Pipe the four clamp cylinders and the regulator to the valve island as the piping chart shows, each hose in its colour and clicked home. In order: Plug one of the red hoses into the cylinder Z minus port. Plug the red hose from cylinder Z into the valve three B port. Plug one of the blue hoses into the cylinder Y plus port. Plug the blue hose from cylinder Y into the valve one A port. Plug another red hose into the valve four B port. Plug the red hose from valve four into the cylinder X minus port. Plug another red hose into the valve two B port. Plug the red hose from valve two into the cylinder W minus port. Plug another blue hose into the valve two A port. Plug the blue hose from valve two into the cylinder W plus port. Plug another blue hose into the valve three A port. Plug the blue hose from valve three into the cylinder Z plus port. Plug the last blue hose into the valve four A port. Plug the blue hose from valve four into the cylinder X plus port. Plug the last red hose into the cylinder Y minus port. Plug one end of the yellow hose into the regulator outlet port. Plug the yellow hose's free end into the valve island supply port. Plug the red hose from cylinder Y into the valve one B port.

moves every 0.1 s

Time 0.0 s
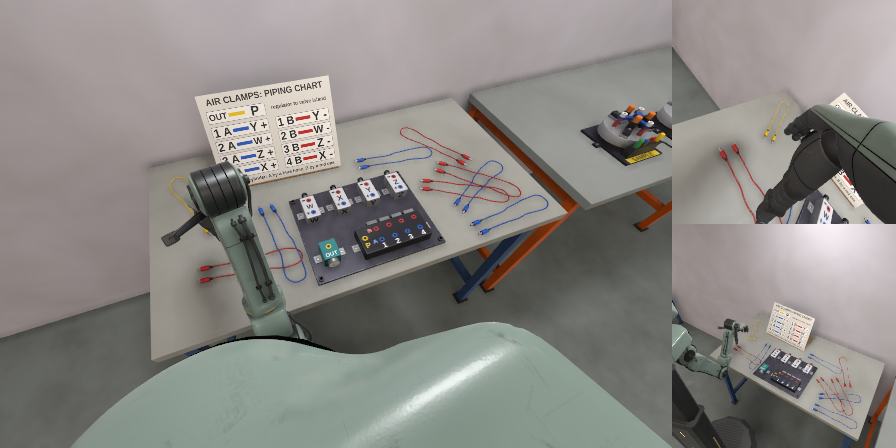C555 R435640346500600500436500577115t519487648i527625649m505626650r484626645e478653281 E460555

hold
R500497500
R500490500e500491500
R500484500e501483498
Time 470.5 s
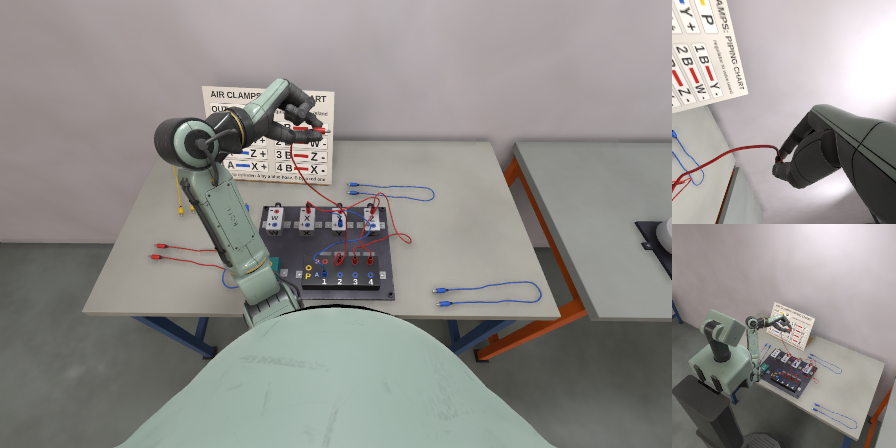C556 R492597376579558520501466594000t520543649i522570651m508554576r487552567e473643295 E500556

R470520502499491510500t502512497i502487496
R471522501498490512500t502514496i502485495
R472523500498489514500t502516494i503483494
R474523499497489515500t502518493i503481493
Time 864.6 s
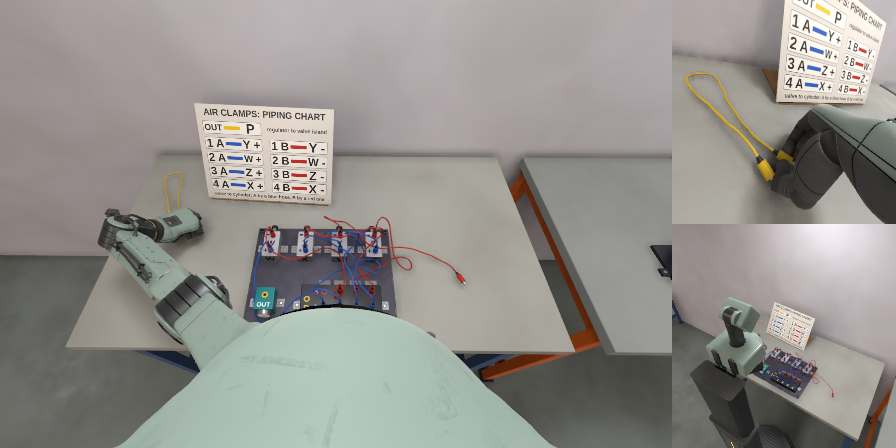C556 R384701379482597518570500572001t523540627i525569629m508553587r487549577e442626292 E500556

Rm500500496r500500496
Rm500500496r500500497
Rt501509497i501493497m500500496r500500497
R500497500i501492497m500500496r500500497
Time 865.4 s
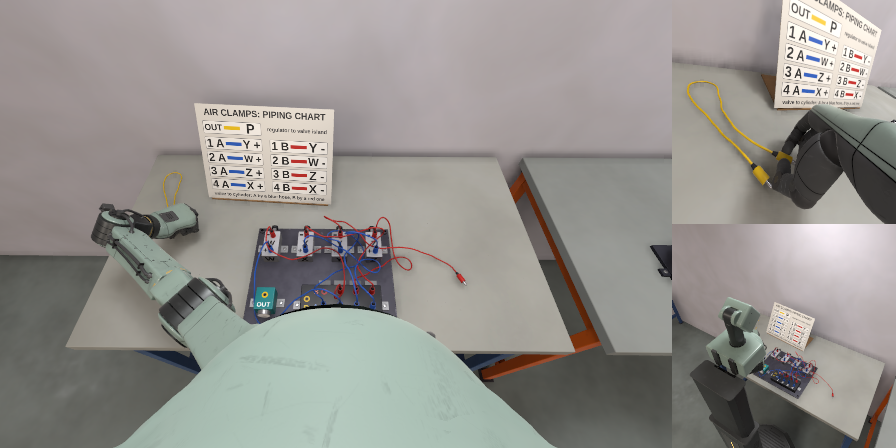C556 R384694379481597518569500572000t522541628i525567630m508553578r487550569e443628291 E500556

R500488500m500501498r500501498
R500494500
hold
Rm500501499r500501499
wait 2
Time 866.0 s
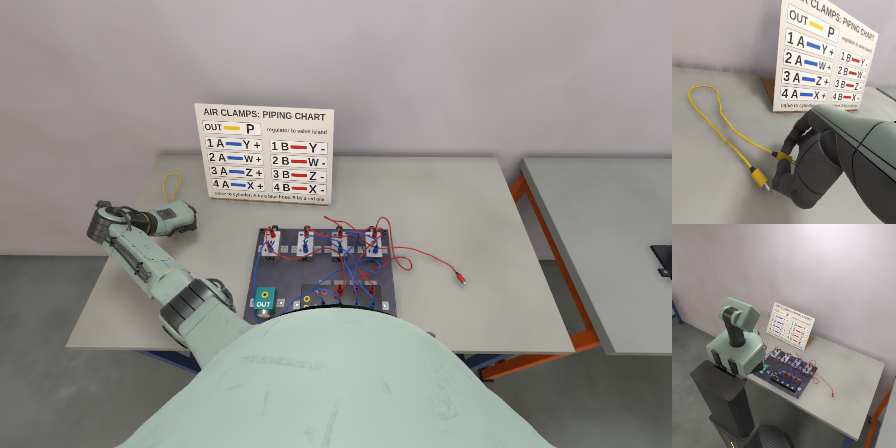C556 R384692379482597518569500572000t522541628i525567630m508554576r487551568e443628291 E500556

hold
R500495500
R500490500
R500483501500498500500
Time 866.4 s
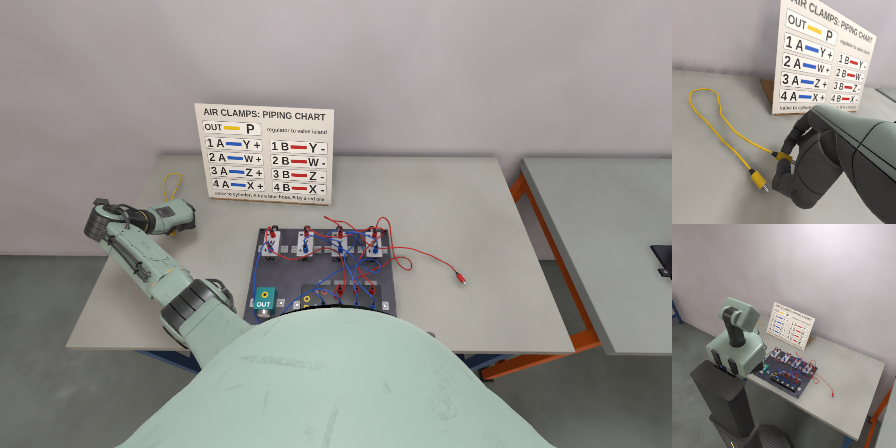C556 R384689379481597518569500572001t522541628i525567630m508554576r487551567e444629291 E500556

R500475501499496499500
R500465502498493496500
R499458503497489494500
R498453504497485492500
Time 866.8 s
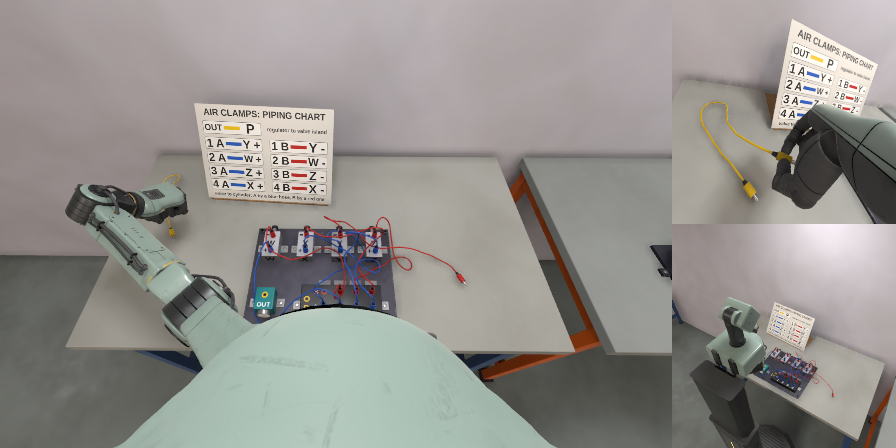C556 R383672379486598513558498581001t522541628i525567630m508554576r487551567e444629291 E500556

R498451505497481490500
R497450505498479488500
R497451505499479487500
R497451504499479487500
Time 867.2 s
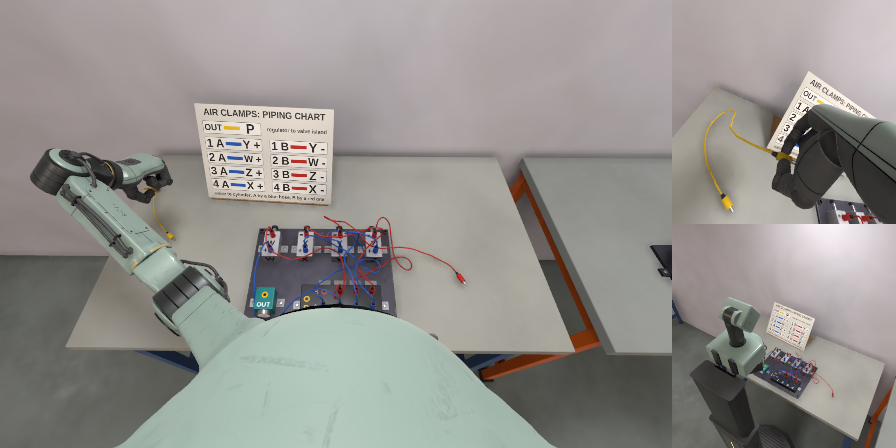C556 R383650381501600508529492595001t522541628i525567630m508554576r487551567e441624295 E500556

R497450503500479488500
R497451503502479488500
R497451503503478488500
R497451502504479488500
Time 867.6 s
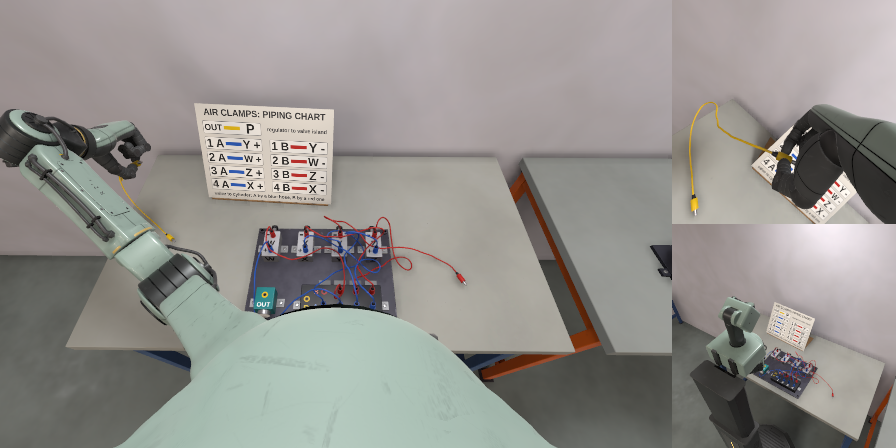C556 R382628383516598514494486599001t522541628i525567630m508554576r487551567e438618297 E500556

R498451502505480489500
R498452502505479490500
R498451502506479490500
R499452501508480490500
